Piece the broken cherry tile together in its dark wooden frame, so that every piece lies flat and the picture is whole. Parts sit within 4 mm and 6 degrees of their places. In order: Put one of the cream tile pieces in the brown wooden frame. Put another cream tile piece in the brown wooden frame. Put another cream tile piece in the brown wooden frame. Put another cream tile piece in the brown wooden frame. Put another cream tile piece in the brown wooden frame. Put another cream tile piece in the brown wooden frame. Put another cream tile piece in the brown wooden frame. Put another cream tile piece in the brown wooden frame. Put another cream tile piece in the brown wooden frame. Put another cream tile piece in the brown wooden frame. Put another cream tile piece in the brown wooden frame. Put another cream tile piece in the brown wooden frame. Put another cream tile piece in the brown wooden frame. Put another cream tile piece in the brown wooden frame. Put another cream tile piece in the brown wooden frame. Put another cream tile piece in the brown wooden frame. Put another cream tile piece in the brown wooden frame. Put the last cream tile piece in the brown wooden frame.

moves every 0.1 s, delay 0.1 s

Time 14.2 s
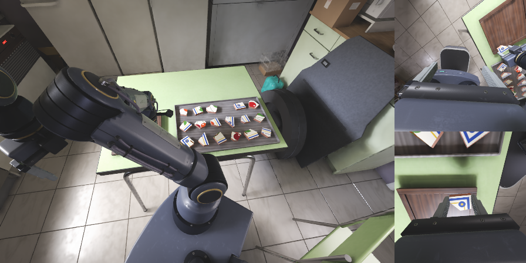C555 R444660350500600500517500401052e448547293 L415595293500600500548500588110e430533216 E440555

R495503497500505501500e502499503
R499501498e504497503
Re502498502
hold
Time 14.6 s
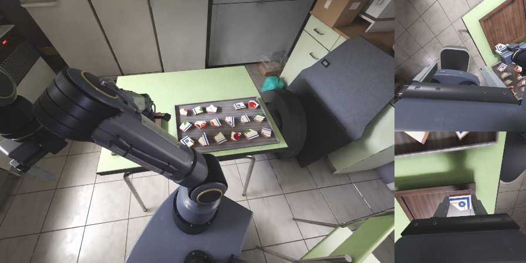C555 R443660350500600500514500401052e449547294 L415595293500600500548500588110e430533216 E440555

hold
hold
hold
R501499500
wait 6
R499502500
R498504500
R499503500
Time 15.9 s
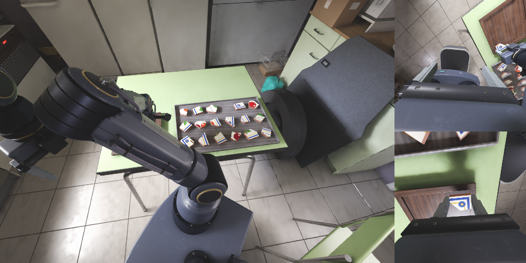C555 R442661350500600500514500401052e448547295 L415595293500600500548500588110e430533216 E440555

R500501499500501500500
R500502499
R500504499
R501504500
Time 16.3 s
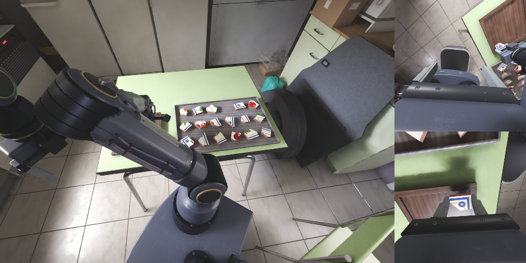C555 R442663350500600500514500401052e447548296 L415595293500600500548500588110e430533216 E440555

R501504499
R502505498
R503506498
R502504498
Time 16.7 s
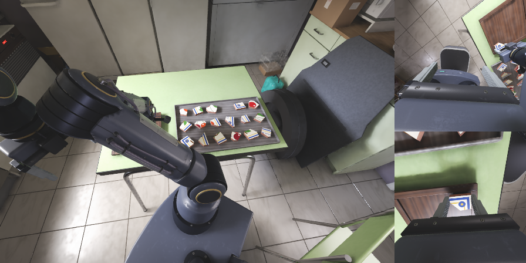C555 R443666350500600500514500401052e447549297 L415595293500600500548500588110e430533216 E440555

hold
hold
hold
R501499500500500500514
R501499500500500500506
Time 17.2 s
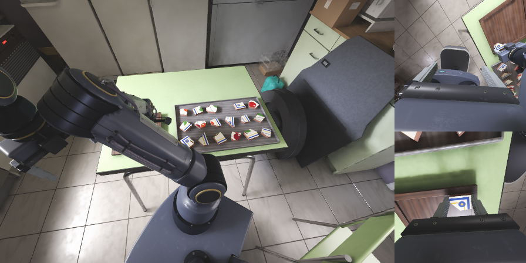C555 R443666350500600500514500401052e447549297 L415595293500600500548500588110e430533216 E440555

hold
R500499499
hold
hold
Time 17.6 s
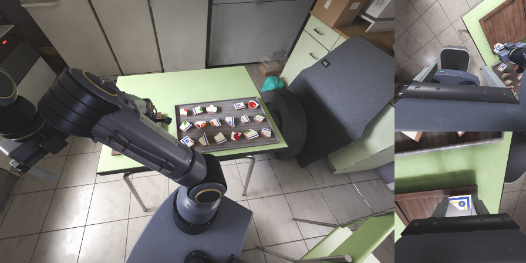C555 R443666350500600500514500401058e447549297 L415595293500600500548500588110e430533216 E440555

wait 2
R501494499
R502487499500499500497
R509483501500496500500
R518483504500492500500
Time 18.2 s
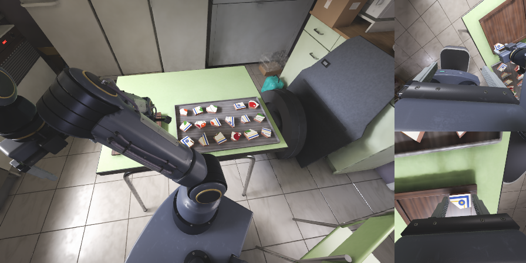C555 R443663350500600500515500401058e449546296 L415595293500600500548500588110e430533216 E440555

R531486509500487500500
R542492512500483500500
R553496515500478500500
R562498517500473500500
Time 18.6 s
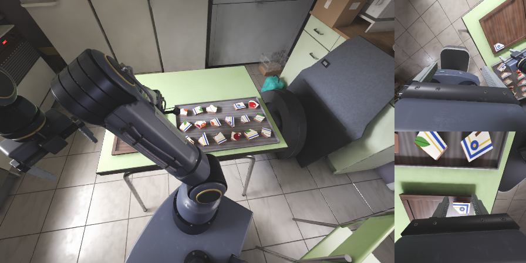C555 R458658354500600500535500406055e462540304 L415595293500600500548500588110e430533216 E440555

R566499518500472500500
R566500519501472499500
R565500518501472499500
R566499518500471499500
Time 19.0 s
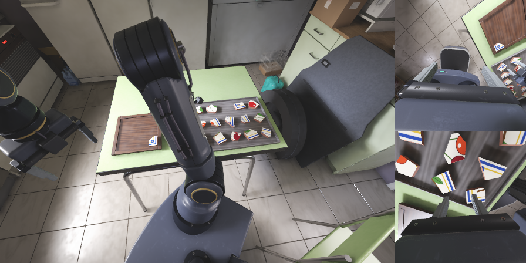C555 R485658363500600500570500429055e483536318 L415595293500600500548500588110e430533216 E440555

R565499518500472499500
R565499519501472499500
R565499519501472500500
R566499518500472500500
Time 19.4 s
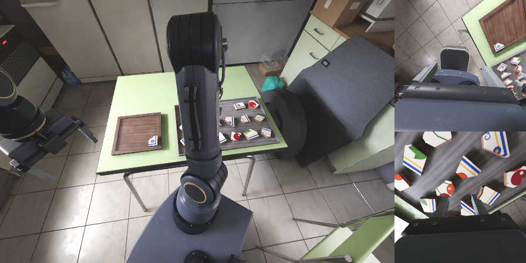C555 R512658372500600500593500464055e498538327 L415595293500600500548500588110e430533216 E440555

R567499518500471499500
R566499518500472499500
R559502515501475499500
R550505512501479500500
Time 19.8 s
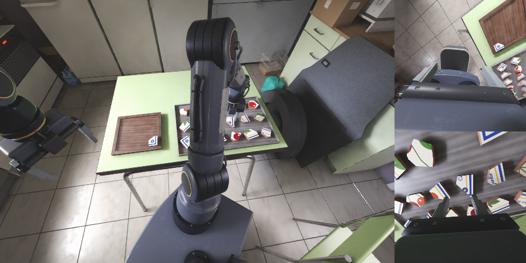C555 R540658380500600500600500504055e505546338 L415595293500600500548500588110e430533216 E440555

R541507510500482500500
R531508508500486500500
R520507505501491499500
R514505502501495499500
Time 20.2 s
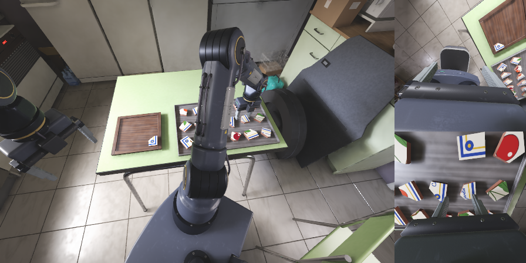C555 R556662385500600500596500529055e511553346 L415595293500600500548500588110e430533216 E440555

R508503501501497500500
R503501500
hold
hold
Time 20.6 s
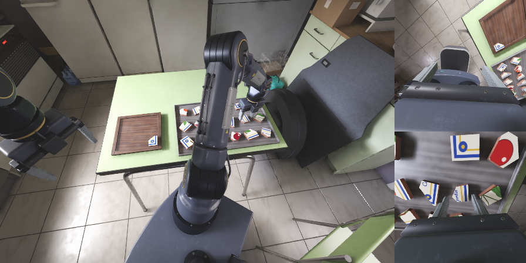C555 R558663386500600500595500531055e512554347 L415595293500600500548500588110e430533216 E440555

R501499499
hold
R500500499
R500504499
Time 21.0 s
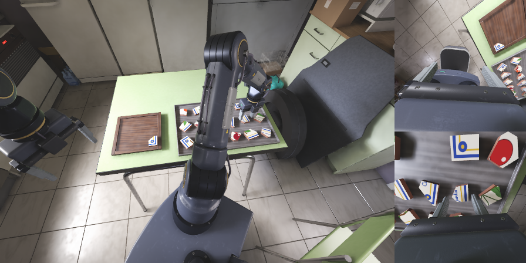C555 R558663386500600501595500531055e512554347 L415595293500600500548500588110e430533216 E440555

R500509499
R500511499
R500509499
R500505499
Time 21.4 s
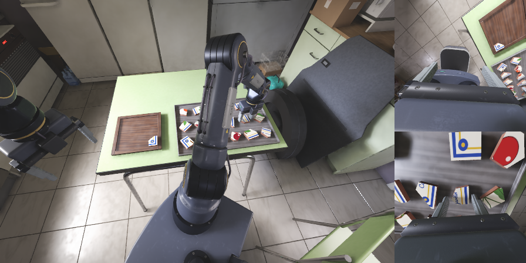C555 R558667386500600500595500531055e513556349 L415595293500600500548500588110e430533216 E440555

hold
hold
R500499499500500500478
hold
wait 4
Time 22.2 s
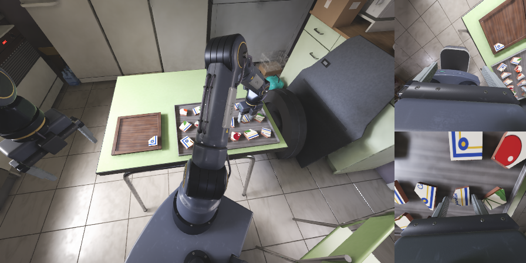C555 R558668386500600500595500531053e513557349 L415595293500600500548500588110e430533216 E440555

hold
hold
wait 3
Re504499498
Re510497494
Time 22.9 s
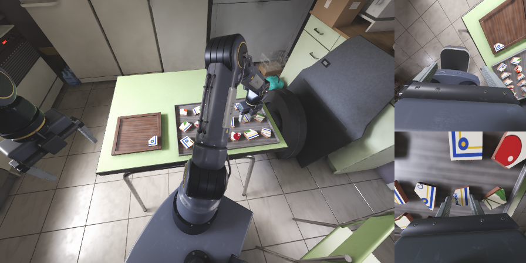C555 R558668386500600500595500531043e513556349 L415595293500600500548500588110e430533216 E440555

Re513496493
Re512496493
R500492499e510494491
R500484499e504491489
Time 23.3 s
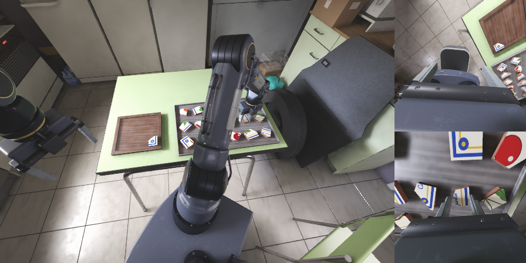C555 R558668386500600500595500531043e518554345 L415595293500600500548500588110e430533216 E440555

R494480497500502500500
R485480495500506500500
R472482491500511500500
R461485488499515500500
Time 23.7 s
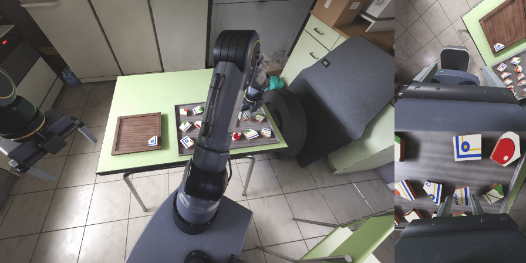C555 R554660385500600500597500525043e515547338 L415595293500600500548500588110e430533216 E440555

R449490484499519500500
R439496482500522500500
R435499480500524500500
R435499480500525501500
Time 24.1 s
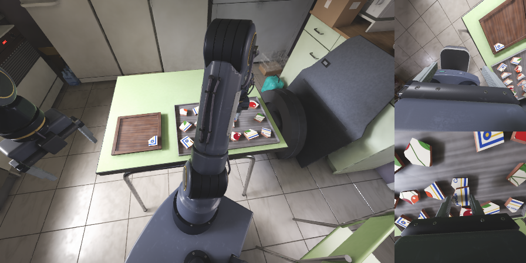C555 R530657378500600500600500496043e509539328 L415595293500600500548500588110e430533216 E440555

R436499481500525501500
R434499480500526500500
R435499480500526500500
R435499480500525501500
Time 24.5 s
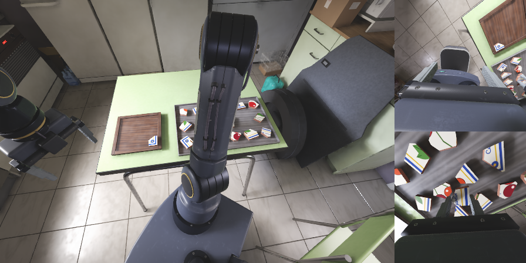C555 R503657369501600500592499460043e507536321 L415595293500600500548500588110e430533216 E440555

R435498481500525501500
R436499481500525501500
R434499480500526501500
R435499480500526501500
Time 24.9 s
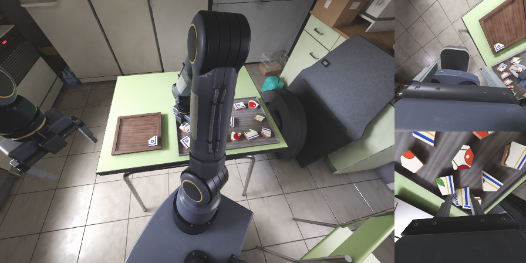C555 R475657361501600500572500430043e499536321 L415595293500600500548500588110e430533216 E440555

R434498480500526501500
R436499480500525501500
R440500481500523501500
R449502484500520500500
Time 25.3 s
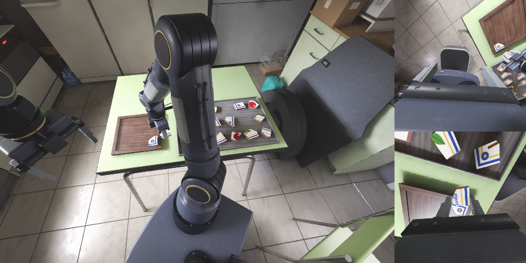C555 R444657351500600500538500407043e483537320 L415595293500600500548500588110e430533216 E440555

R459505488500516500500
R468508491500512501500
R479507493500509501500
R487505495500506501500
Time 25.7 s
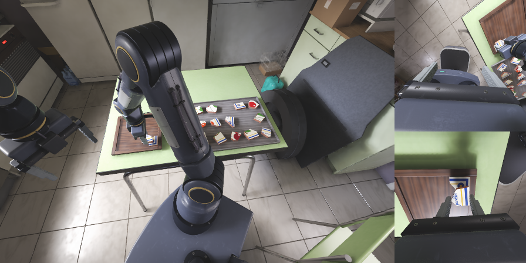C555 R431659347500600500521500402043e470540318 L415595293500600500548500588110e430533216 E440555

R492503497
R496502499500501500500
hold
hold
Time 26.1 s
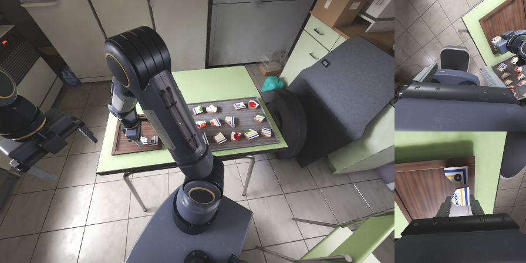C555 R427661346500600500516500401043e468541318 L415595293500600500548500588110e430533216 E440555

R501499499
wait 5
R500500499
R501502499
R501504499
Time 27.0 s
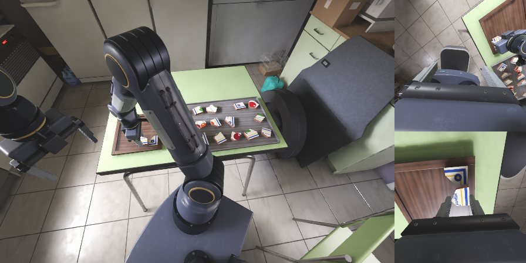C555 R427661346500600500516500401043e467542318 L415595293500600500548500588110e430533216 E440555

R500505499
R500505499
R501504499
R502505499
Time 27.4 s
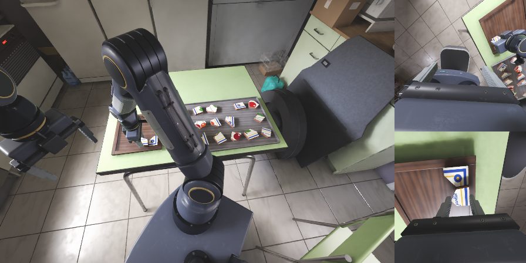C555 R428664346500600500516500401043e466543319 L415595293500600500548500588110e430533216 E440555

R502506499
R501504499
hold
hold
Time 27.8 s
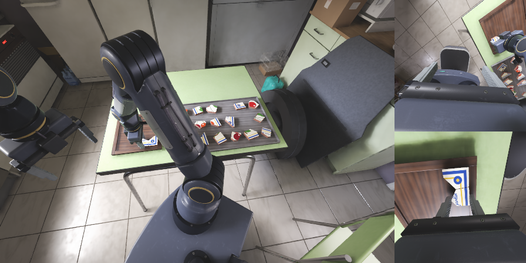C555 R428666346500600500516500401043e465544319 L415595293500600500548500588110e430533216 E440555

hold
R501499499500500500514
R501499499500500500506
hold
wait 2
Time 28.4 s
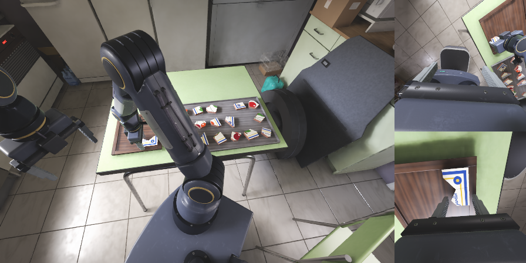C555 R428666346500600500516500401049e465543319 L415595293500600500548500588110e430533216 E440555

hold
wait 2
R500494499
R501487500500500500515
R506483505500499500500
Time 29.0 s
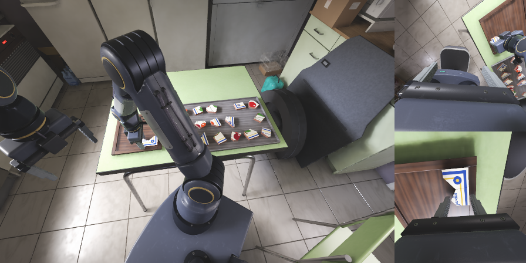C555 R428664346500600500516500401049e467542318 L415595293500600500548500588110e430533216 E440555

R512482511501497500500
R520486520501495500500
R527492528500493500500
R534496536500490500500
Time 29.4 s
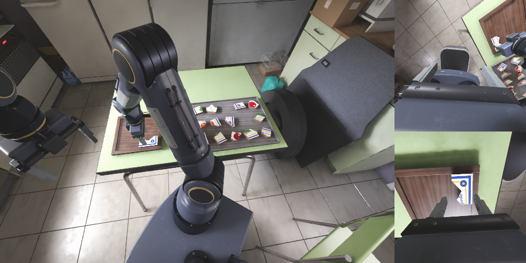C555 R436658355500600500523500403064e475540321 L415595293500600500548500588110e430533216 E440555

R539498541500489500500
R542499543500488500500
R542499543500488500500
R541499543500489500500
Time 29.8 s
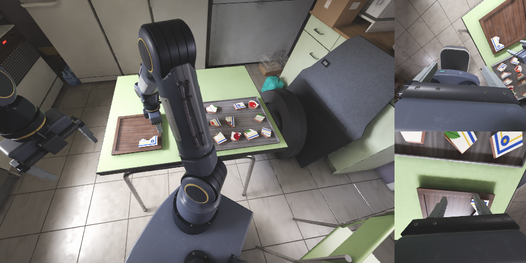C555 R450658371500600500538500407064e483542329 L415595293500600500548500588110e430533216 E440555

R541499543501489500500
R537502538501490500500
R531504532500491500500
R525507526500493500500
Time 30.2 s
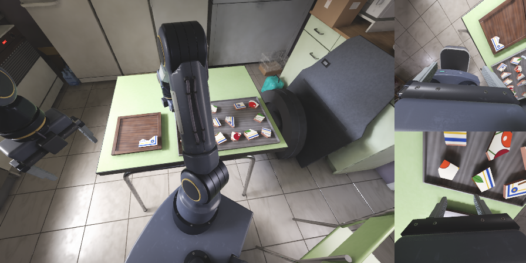C555 R466659389500600500552500414064e487546337 L415595293500600500548500588110e430533216 E440555

R519508519501494499500
R513507513501496500500
R508505507501498500500
R505503504
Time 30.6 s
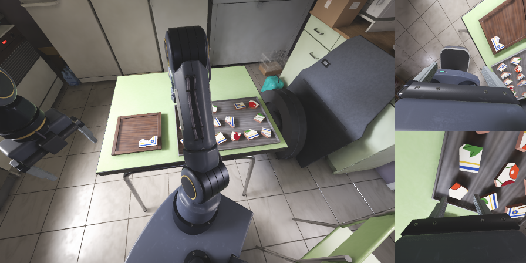C555 R474662397500600500558500419064e488550342 L415595293500600500548500588110e430533216 E440555

R503501501500499500500
hold
hold
hold
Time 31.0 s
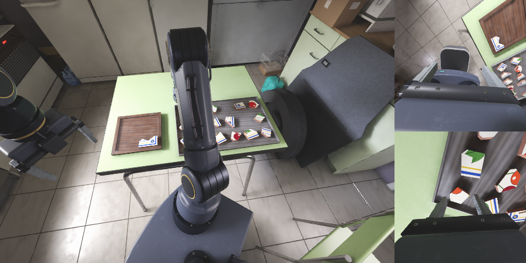C555 R475663398500600500559500419064e488550342 L415595293500600500548500588110e430533216 E440555

R500499499
R500500499
R499504499
R499509499
R500510500
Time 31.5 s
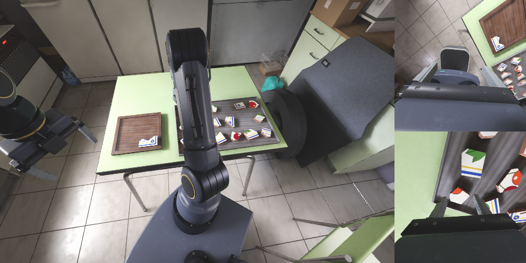C555 R474666398500600500559500419064e488551343 L415595293500600500548500588110e430533216 E440555

R500508500
R500504499
hold
hold
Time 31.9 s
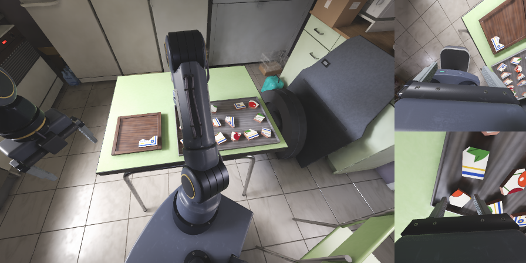C555 R474668398500600500559500419064e487553345 L415595293500600500548500588110e430533216 E440555

R500499499500500500478
hold
hold
hold
hold
